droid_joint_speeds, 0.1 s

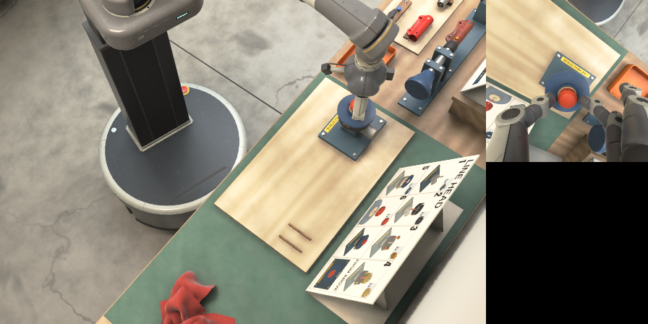R joints -68 103 -114 80 51 144 159, 611 339 157, 0 0 -100, -74 67 0, 41, tips 0 -33 176, 30 101 174, 0 31 178, -30 98 175. Torso joints 891. Camera 1171 -296 1477, -40 20 -89, 55 84 -5

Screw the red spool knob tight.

[-0.04, -0.09, 0.11, 0.00, 0.01, -0.18, -0.40, 0.71, 0.000, 0.000, 0.000, 0.000, 0.035, -0.027, 0.000, -0.011, 0.004, 0.000, 0.044, -0.036, 0.001]
